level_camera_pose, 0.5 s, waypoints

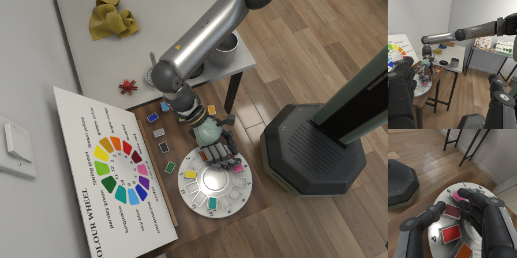R 106 702 197, 63 59 -50, -34 -37 -86, 21, tips 0 -20 144, 23 18 147, 0 18 147, -23 20 146. L 384 422 9, -54 7 84, 83 -10 54, 126, tips 0 76 145, 23 -74 147, 0 -74 147, -23 -74 147. Camera 748, 0 93 37, 100 0 0
R527675299563559450466463414021t500500500i500500500m500500500r500500500 L596605252446507584583490554126t500500500i500500500m500500500r500500500

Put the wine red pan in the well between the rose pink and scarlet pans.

R527677299563559449466462414024t500499500i500502500m500502500r500501500
